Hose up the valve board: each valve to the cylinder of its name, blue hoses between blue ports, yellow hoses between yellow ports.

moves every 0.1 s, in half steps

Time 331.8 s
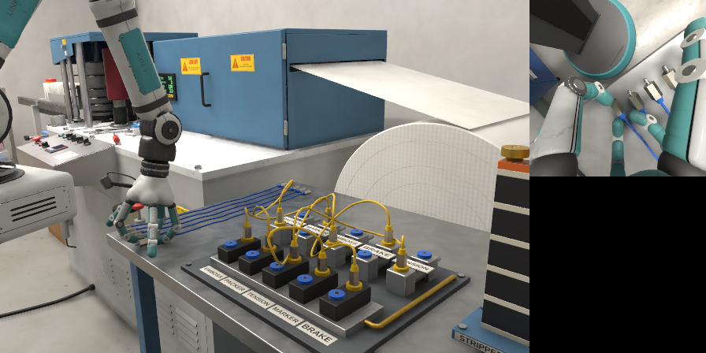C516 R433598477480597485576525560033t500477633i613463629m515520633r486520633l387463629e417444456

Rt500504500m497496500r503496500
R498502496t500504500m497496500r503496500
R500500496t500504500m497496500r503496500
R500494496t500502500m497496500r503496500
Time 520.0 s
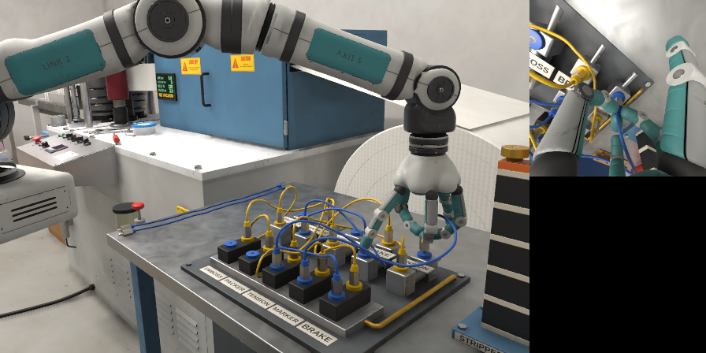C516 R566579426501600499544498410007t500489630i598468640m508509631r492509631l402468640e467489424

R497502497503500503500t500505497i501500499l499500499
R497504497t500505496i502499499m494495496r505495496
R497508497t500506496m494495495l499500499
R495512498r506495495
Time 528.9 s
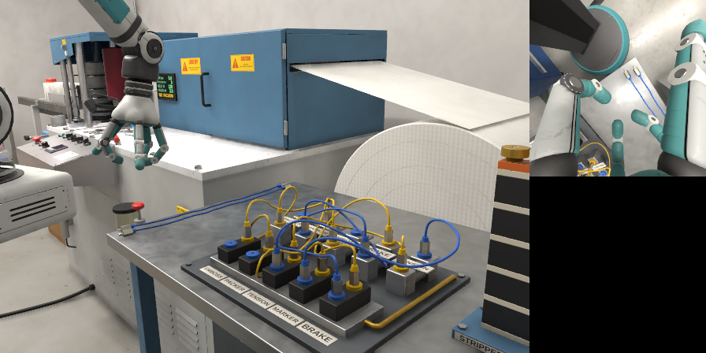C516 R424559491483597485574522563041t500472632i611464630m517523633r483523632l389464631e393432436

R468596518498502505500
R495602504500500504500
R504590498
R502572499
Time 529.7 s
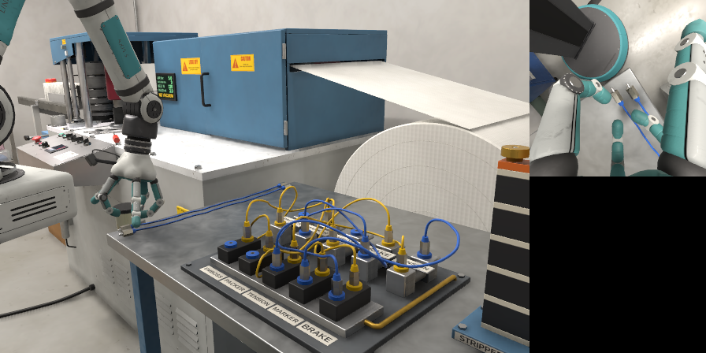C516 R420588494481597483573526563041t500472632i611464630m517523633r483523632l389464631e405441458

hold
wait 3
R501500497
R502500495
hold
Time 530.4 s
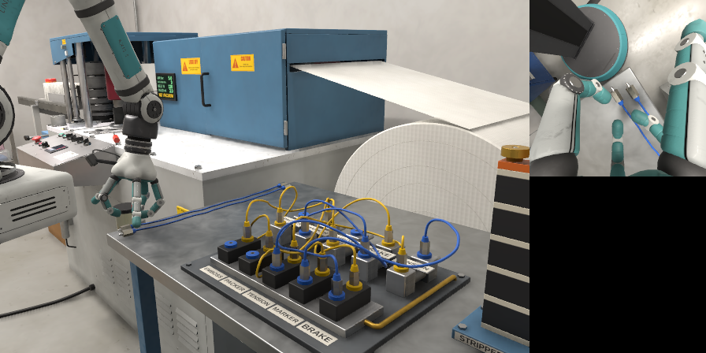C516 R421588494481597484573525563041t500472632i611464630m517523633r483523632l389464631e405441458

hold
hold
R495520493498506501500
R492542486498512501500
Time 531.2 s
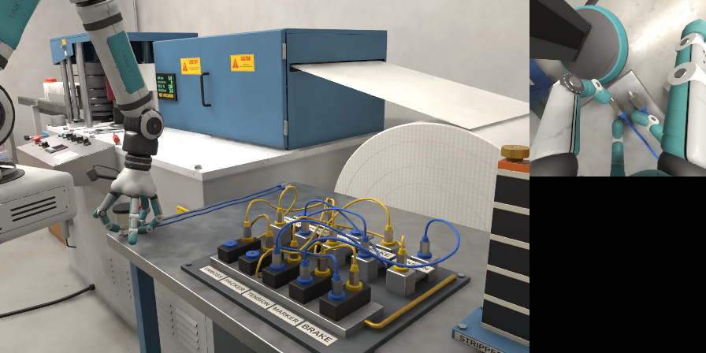C516 R419597492480597484576526559041t500472632i611464630m517523633r483523632l389464631e409445464

R499502498t500505500m497496500r503496500
R501502497t500505500
R500504496t500505500m497496500r503496500
Rt500504500m497496500r503496500
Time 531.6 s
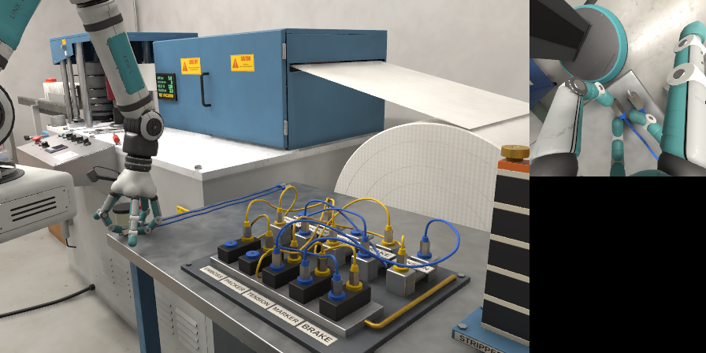C516 R420598492480597484576526559030t500477632i610464632m515519632r486519632l391464633e410446464

Rt500504500m497496500r503496500l496499496
R498500496t500504500m497496500r503496500
R498494496t500504500m497496500r503496500
R499484498t500499500m497496500r503496500
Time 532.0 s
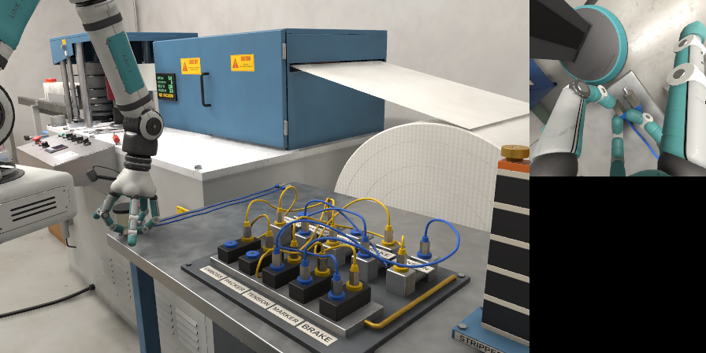C516 R419597492480597484576526559021t500482633i610464632m512515633r489515633l391464633e409445464

R501468497t500500499m499500499r501499499
R501454497t500503498i501500499m497498498r503497498l497499497
R499456498t500506497i498501502m496497497r504497496l500501500
R499464498t500507497i495502504m496496497r504496496l504501503
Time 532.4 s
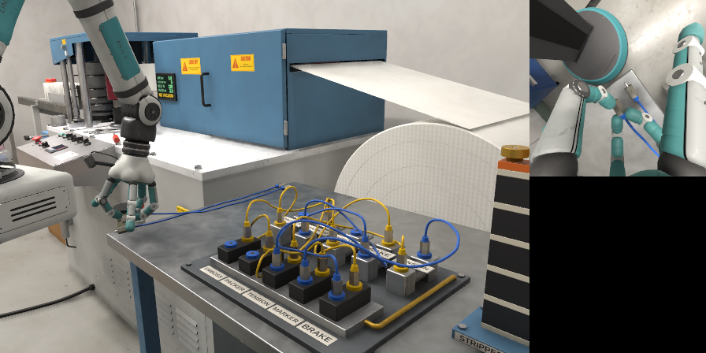C516 R419588492480597484576526559020t500482632i609465633m512515633r489514633l393465634e406441458

R501480497i493502505l505502504
Ri493502505l504501503
Ri494502504l502501501
Ri494502504
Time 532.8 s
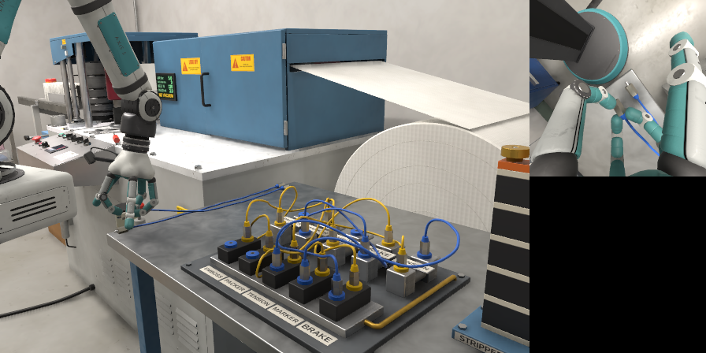C516 R419587492480597484576526559020t500483633i601467639m512514633r489514633l402468641e405440456

Ri493502504l499500500
Rt500505496i493502504m495497496
Ri493502504
R501494497i494502503r505496497
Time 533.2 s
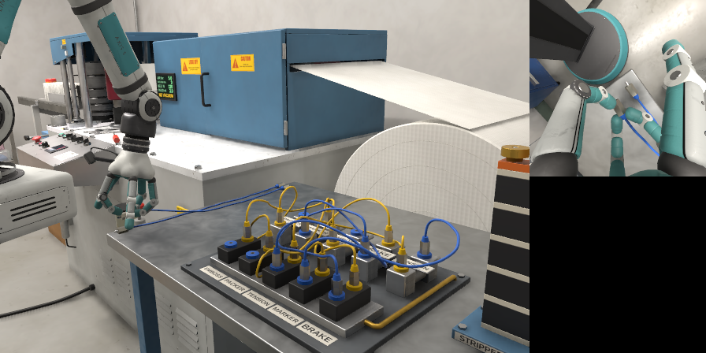C516 R419587492480597484576526559020t500483633i593470643m512514633r488514633l401468640e405440456

R506472498i495502502m494496496l501500501
R511448495l502501501
R517426495500498500500t500506496
R522412495500496500500r506496496
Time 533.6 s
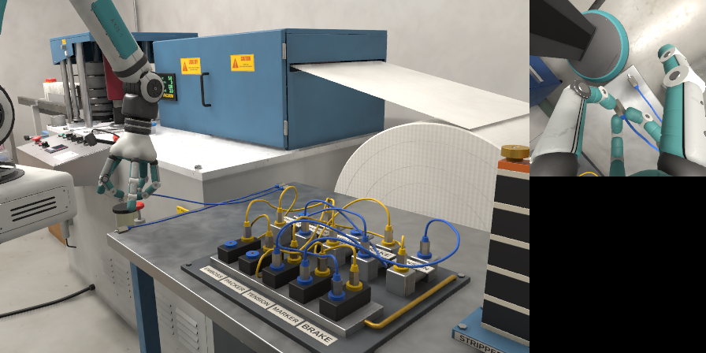C516 R422574491480597484576526560020t500483632i589471645m512514633r488514633l403469641e401436448

R522406495500496500500t500505496m494497496r505497496l503501501
R521406493500496500500m494496496r506496496l504501502
R521408493500496500500l504501502
R526408494500496500500l505501502
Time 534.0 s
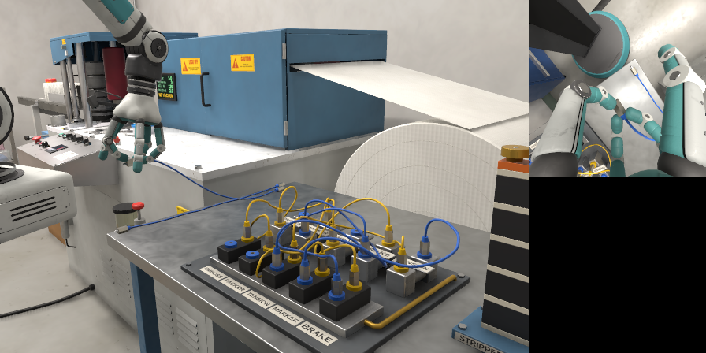C516 R427553490481597484574525562020t500483632i589471645m512515633r488514633l406470643e393432435

R533412486503494497500
R539422475505494491500
R552442459510494487500m493497496l502501501
R565464447513494484500
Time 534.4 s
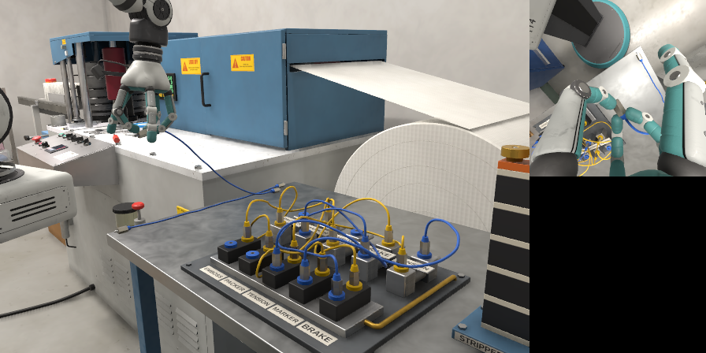C516 R438538484488599489573516567020t500483632i589471645m512515633r488514633l410471645e386430424

R570484440514496481500
R571496436515496479500
R570502434517494478500
R570504434519494477500
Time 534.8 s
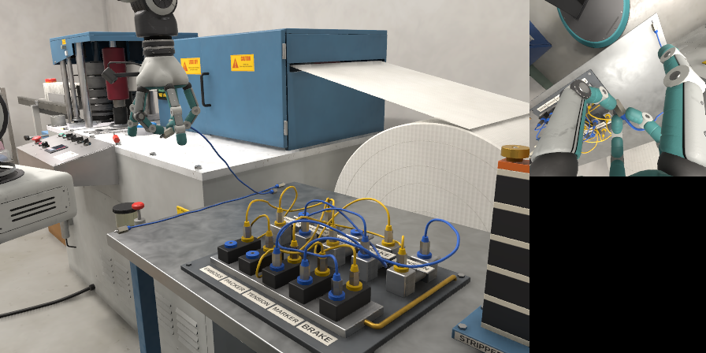C516 R454537470504600502571496571020t500483632i589471645m512515633r488514633l411471645e378431417

R570506434520496476500
R571506436520496476500
R571504436519496477500
R571506436519496477500
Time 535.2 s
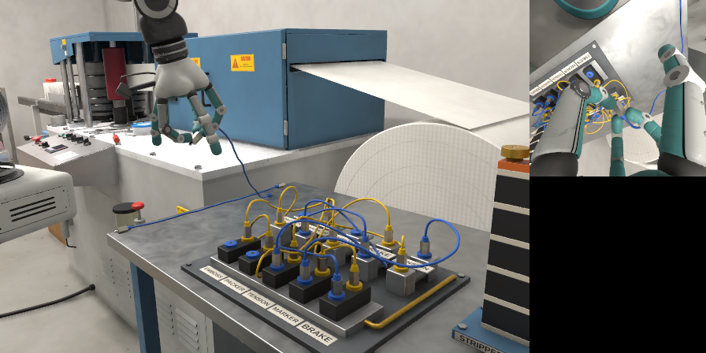C516 R470538457520596518566473570020t500483632i589471645m512515633r488514633l411471645e372431417

R569518437519498477500
R565530443519498479500
R551548455516500482500
R534566468515502483500t500505496m492497496r507497496
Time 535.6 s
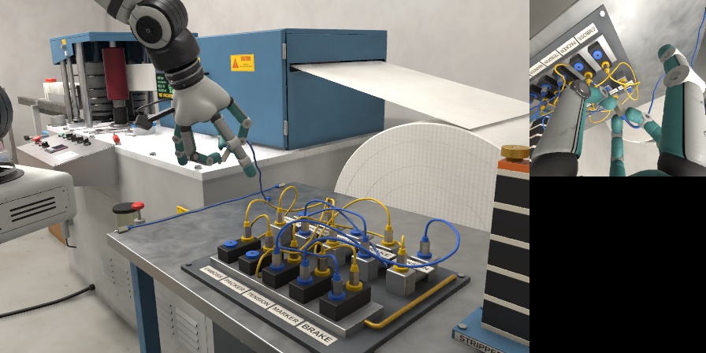C516 R483546446533589531560455566020t500483632i589471645m512515633r488514633l411471645e378431421

R518572482512500486500
R507572491508500488500
R501566497507502491500
R499552498
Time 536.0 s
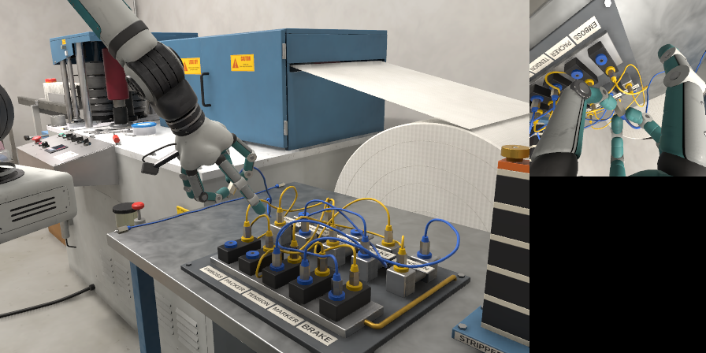C516 R484561444540584537556446562020t500483632i589471645m512515633r488514633l411471645e392431422

R499534498
R499514498
hold
hold
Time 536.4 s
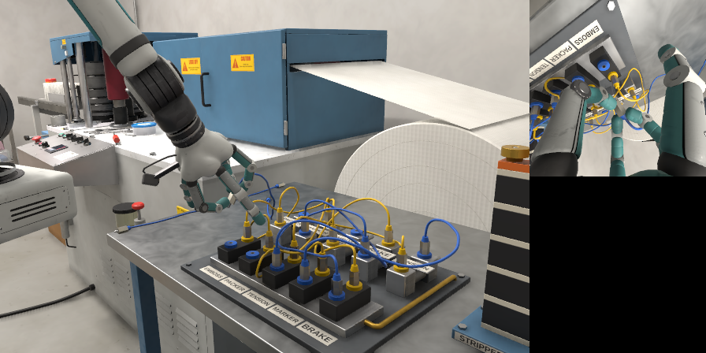C516 R484564444540584537556446562020t500483632i589471645m512515633r488514633l411471645e397431421

R498500501
hold
hold
Rt500504497m492497495r508497495
hold
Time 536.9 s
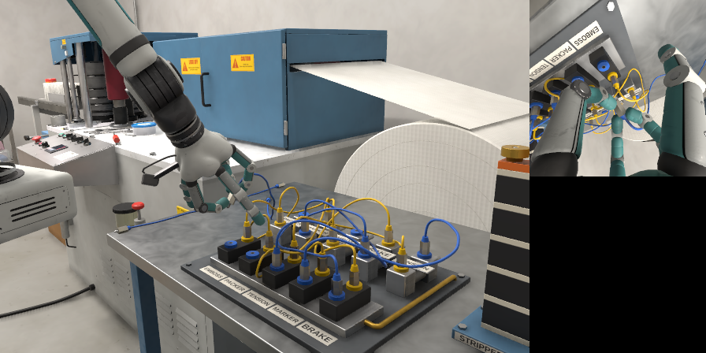C516 R484564444540584537556446563020t500483632i589471645m512515633r488514633l411471645e397431421

R501500502502500499500
hold
hold
R500498500
hold
